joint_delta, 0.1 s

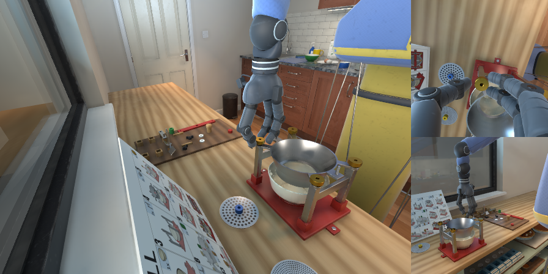R joints 99 25 -116 112 -67 0 -6, 664 -67 176, 0 -1 -100, -100 -1 0, 28, tips 0 -26 177, 15 25 177, -15 25 178. Torso joints 916. Base. Camera 1030 261 455, -44 -75 -49, -84 54 -6

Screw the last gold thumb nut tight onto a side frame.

R511492484502515504257499t500500500i500500500m500500500 B500500500
